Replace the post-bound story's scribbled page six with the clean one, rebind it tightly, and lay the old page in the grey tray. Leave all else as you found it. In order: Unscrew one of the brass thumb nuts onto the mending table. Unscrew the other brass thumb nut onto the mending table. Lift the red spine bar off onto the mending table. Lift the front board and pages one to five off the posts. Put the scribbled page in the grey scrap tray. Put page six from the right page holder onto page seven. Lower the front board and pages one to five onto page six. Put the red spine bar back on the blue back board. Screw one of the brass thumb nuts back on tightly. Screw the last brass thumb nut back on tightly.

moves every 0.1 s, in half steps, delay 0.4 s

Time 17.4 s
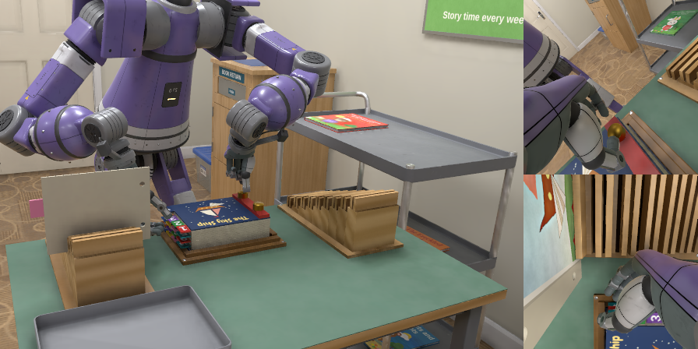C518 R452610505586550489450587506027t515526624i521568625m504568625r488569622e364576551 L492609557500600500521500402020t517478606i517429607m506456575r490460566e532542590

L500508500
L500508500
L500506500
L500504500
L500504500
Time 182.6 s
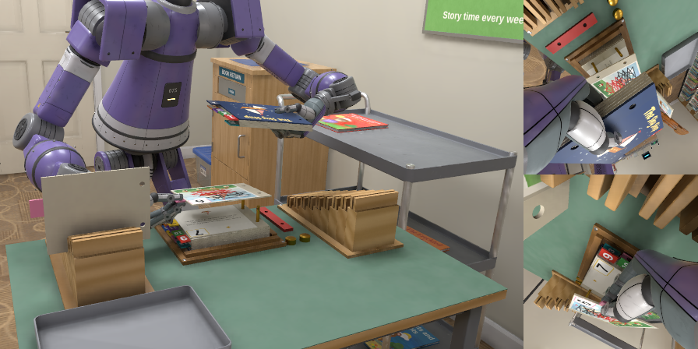C518 R459605523591476535522597509000t514539625i520551626m504554624r488546621e368584567 L512565568418471450524404515012t516465624i521438625m504438625r488440622e538561669

Rt504521492r500499499
Ri499488495
Rm500493497
Rt503522491i498487494r500501500
Rt504522491
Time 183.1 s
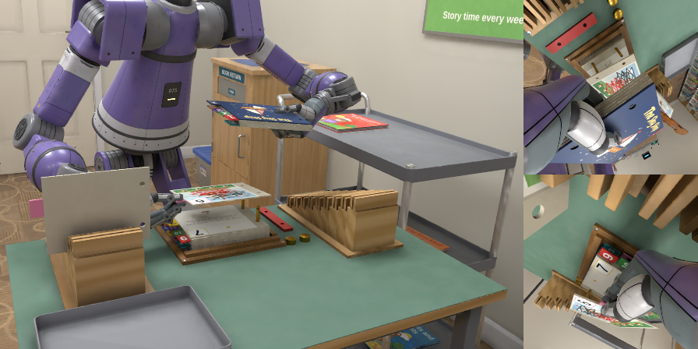C518 R459605523591476535522597509000t515539625i521551626m504554624r488546621e368584567 L512565568418471450524404515012t516465624i521438625m504438625r488440622e538561669

Rt504523491
Ri499488495
hold
hold
hold
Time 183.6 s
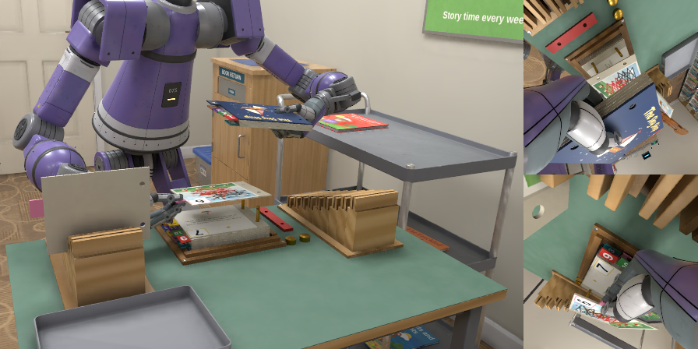C518 R459605523591476535522597509000t515539625i520551625m504554624r488546620e368584567 L512565568418471450524404515012t516465624i521438625m504438625r488440622e538561669

hold
hold
hold
hold
hold
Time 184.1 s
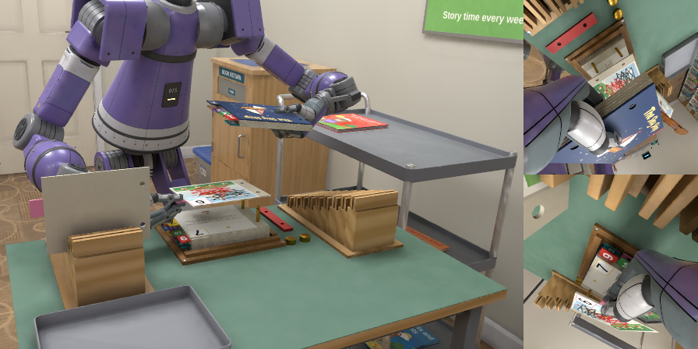C518 R459605523591476535522597509000t515540625i519552626m504554624r488546620e368584567 L512565568418471450524404515012t516465624i521438625m504438625r488440622e538561669

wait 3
R500474500
R502448499
R512430493499502507500
R522426485495502515500
R533434476492504523500
R543448472490506528500e513484426
R546454469489506530500e527482416
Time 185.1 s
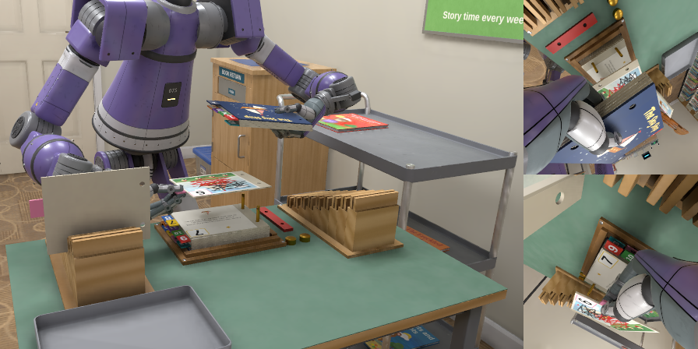C518 R459598523591477535521597509000t515540625i519552626m504554624r488546620e366583566 L512565568418471450524404515012t516465624i521438625m504438625r488440622e538561669

R549454465489506530500
R545452456492508527500
R543444446493508525500
R537444438494508517500
R533444431496506510500
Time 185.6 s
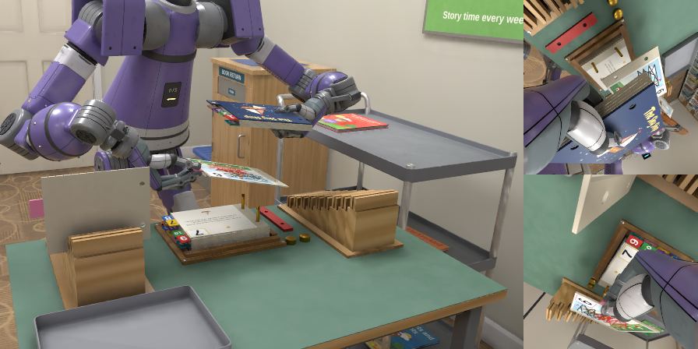C518 R468584517595500532500600501000t515540625i519552626m504554624r488546620e368578549 L512565568418471450524404515012t516465624i521438625m504438625r488440622e538561669

R529444428499506507500
R526446431500506504500
R521454444500504504500
R516464459499504503500
R508482477
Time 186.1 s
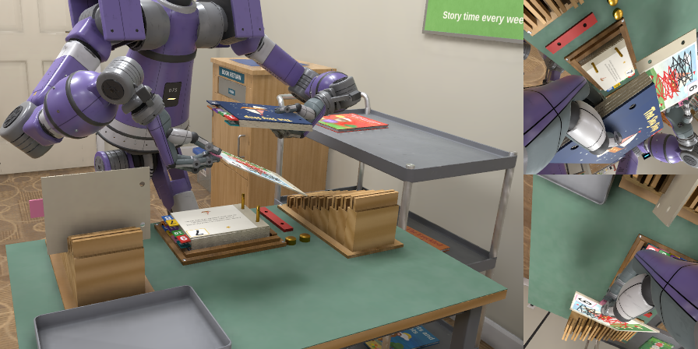C518 R480570499595521525480598495000t515540625i519552626m504554624r488546620e381569526 L512565568418471450524404515012t516465624i521438625m504438625r488440622e538561669

hold
R500498500
hold
hold
hold
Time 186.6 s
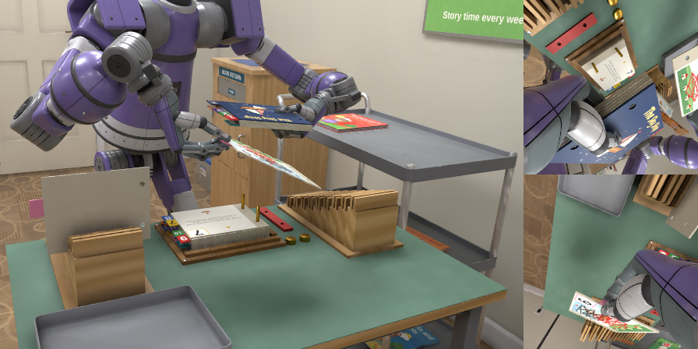C518 R484561488595524522477597495000t515540625i519552626m504554624r488546620e391562516 L512565568418471450524404515012t516465624i521438625m504438625r488440622e538561669

R500500500500500500500 B500499500
B500498501
B499496501
B499495502
B499494502
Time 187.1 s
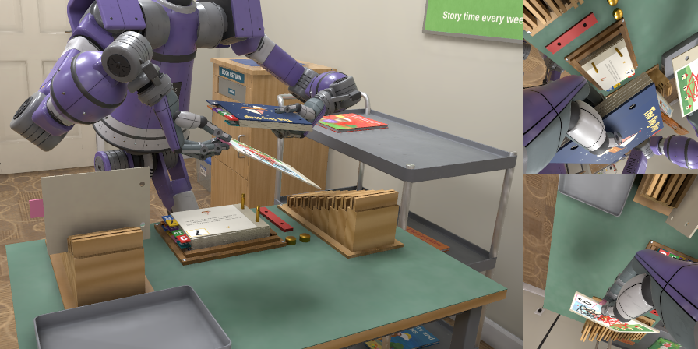C518 R484561488595524521477597495000t515540625i519552626m504554624r488546620e391562516 L512565568418471450524404515012t516465624i521438625m504438625r488440622e538561669

B500493503
B499492503
Li499516494 B499492503
R498500501 B499491503
B499490504
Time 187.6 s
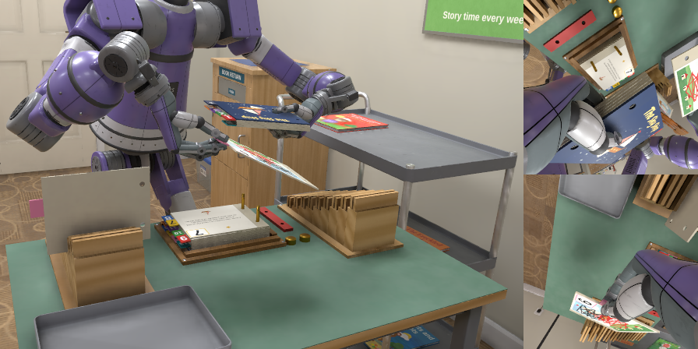C518 R483561487595524522477597495000t515540625i519552626m504554624r488546620e390562515 L510565567418471450524404515012t516465624i521438625m504438625r488440622e536561669

Rt504522491m501493496r500499500 B499490504
B499490504
B499489504
B498489504
B498489504
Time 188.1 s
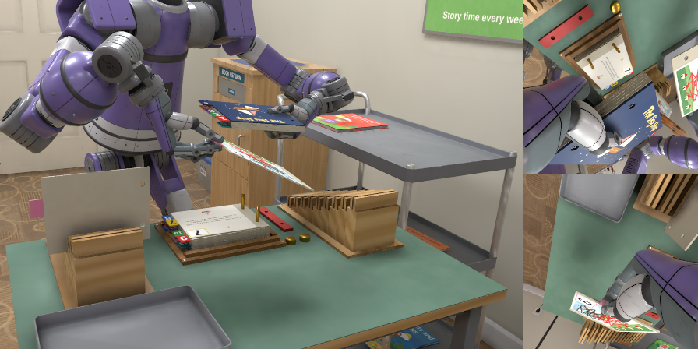C518 R481561485594524523477597494000t515540625i519552626m504554624r488546620e388562511 L507565566419471449524404516012t516465624i519437625m504439624r488441622e531561667

B499490504
B499491503
B499491503
B499492503
B499493503
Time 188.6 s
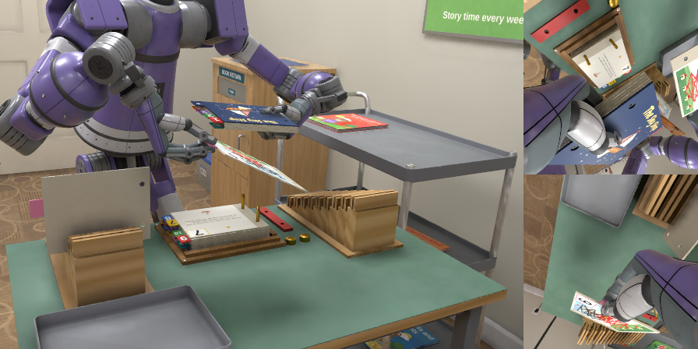C518 R478561482594524525477597494000t515540625i519552626m505554624r488545620e385562507 L503565563420471448524404516012t516465624i519437625m504439624r488441622e526561665

B499494503
B500495502
B500496501
Lt498473488 B500497501
B499498501
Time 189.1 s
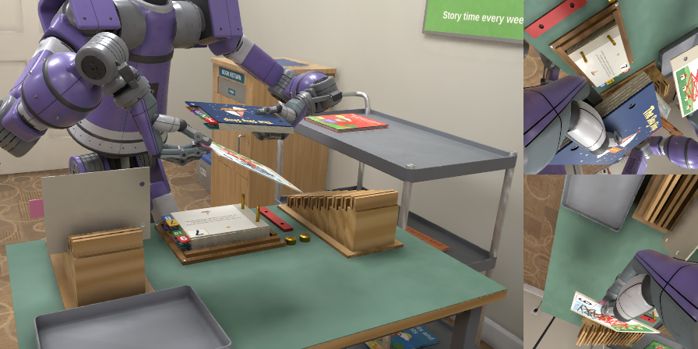C518 R476561480594524526477597494000t515540625i519552626m505554624r488545620e382562504 L500565561420471447524404516012t516465624i519437625m504439624r488441622e522561664

Ri501488495m500494497r500499499
Li501516494 B500499500
Lt499473488 B500497501
Ri500487494 B500496502
Rr500502501 Lm500506498 B499495502
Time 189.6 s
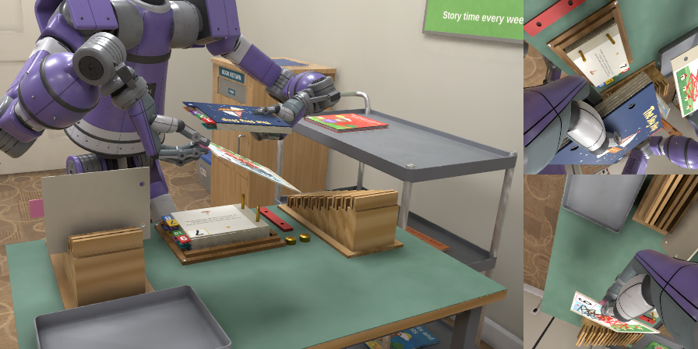C518 R475561479594524526477597494000t515540625i519552626m505554624r488545620e381562503 L499565561421471446524404516012t515465624i519438625m504439624r488441622e520561663

B499494502
Ri498486494 B499492503
B499491503
B499491503
B499490504
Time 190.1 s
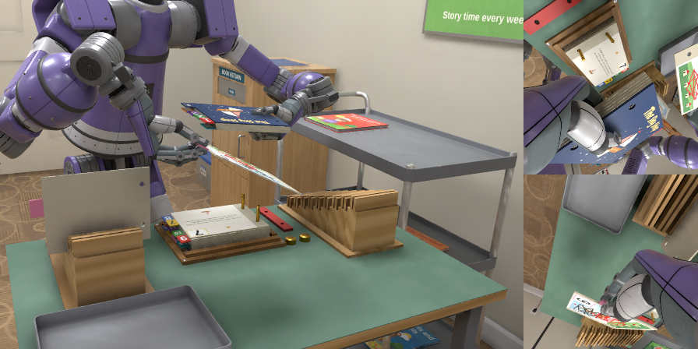C518 R475561478593524527477597493000t516540625i522552625m504554624r488545619e381562501 L498565560421471446524404517012t516466624i521438625m504438625r488441622e518561662

Ri495486494 B499490504
B499490504
B499490504
Rt505522491i502489496 B499490504
B499490504
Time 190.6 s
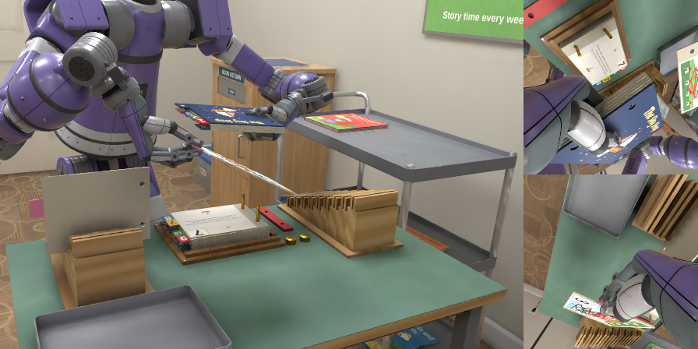C518 R473561476593524528477597493000t516539625i524551625m504554624r488546620e378562498 L495565558422471445523404517012t516466624i521438625m504438625r488441622e514561661

B499491503
Ri501487495 B499492503
B499493502
Rt503522491i500486494 B499494502
B499496502
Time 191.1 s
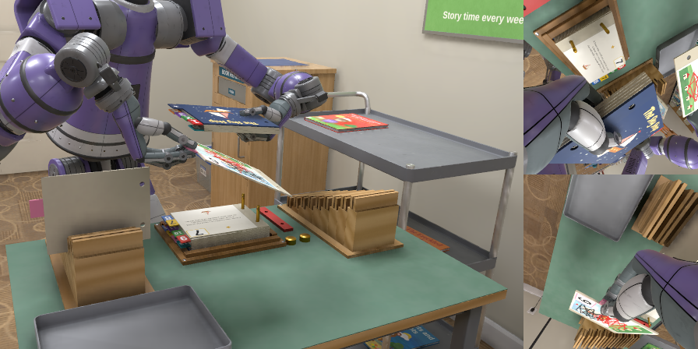C518 R470561474593524529477597493000t516540625i519553626m504553624r488546620e376562494 L491565556423471444523404517012t516466624i521438625m504438625r488441622e509561659

Lm501507497 B500498501
Ri497486494
hold
hold
Ri500487495m500495498
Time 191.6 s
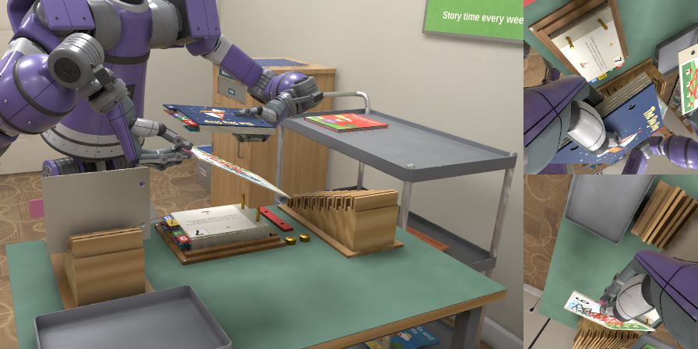C518 R469561472592524530477597493000t517539625i522552626m504553624r488546620e374562491 L489565554423471443523404517012t516466624i521438625m504438625r488441622e506561657

hold
hold
L500500500500500500500
hold
hold
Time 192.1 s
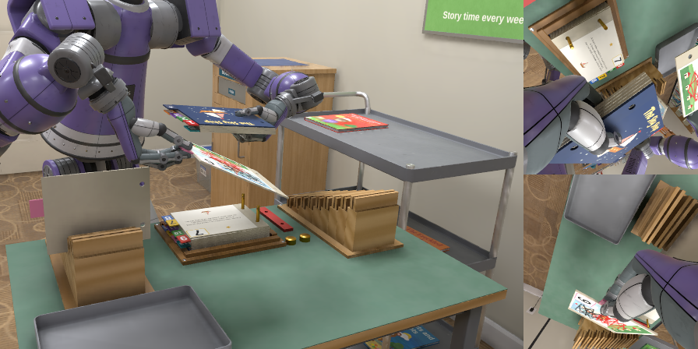C518 R469561472592524530477597493000t516540625i519552626m504553624r488546620e374562491 L489565554423471443523404517012t516466624i521438625m505438624r488441622e506561657

hold
hold
hold
hold
Lt500473488
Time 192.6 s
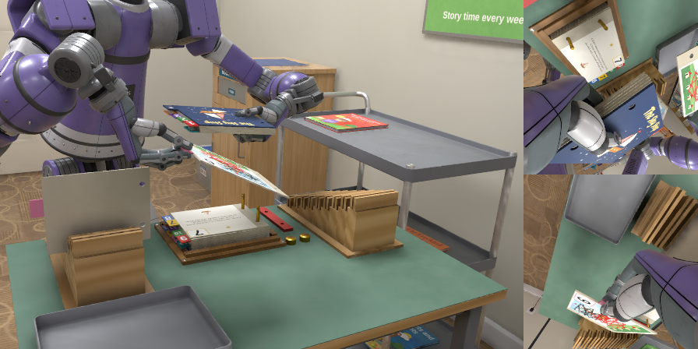C518 R469561472592524530477597493000t516540625i520552626m504553624r488546620e374562491 L489565554423472443523404517012t516466624i521438625m505438624r488441622e506561657

Rt502522490r500501500 Lm500506498
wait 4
R489506478498500505500
R479514453496500510500
R469520433495500515500
R465522424494500517500
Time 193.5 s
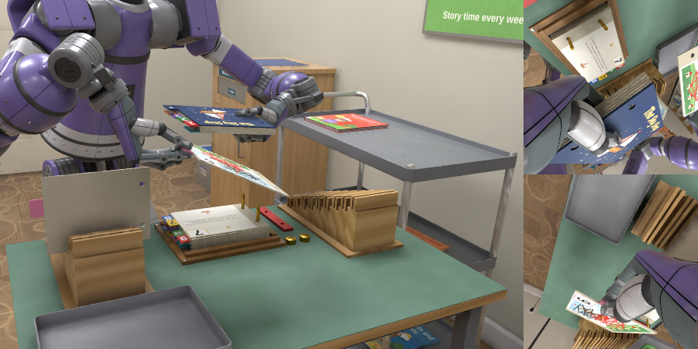C518 R469561472592524530477597493000t516540625i519552626m504553624r488547620e374562491 L489565554423472443523404517012t516466624i521438625m505438625r488441622e506561657

R463524418495500519500
R463524418495500519500 Lr500506497
R463524418493500520500
R462524416493500520500
R463524418493500520500 Lr500505498
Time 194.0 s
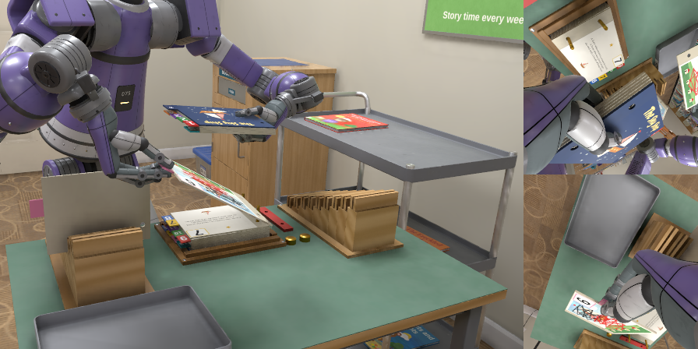C518 R462566456589536529466593489000t516540624i519552626m504553624r488547620e374557488 L489565554423472443523404517012t516466624i521438625m505438625r488441622e506561657

R465526419493500520500
R474534424492502523500
R485540435489502526500t501522491i500486494r500501500 Lr501505498
R503538464489500526500
R516532491491500521500
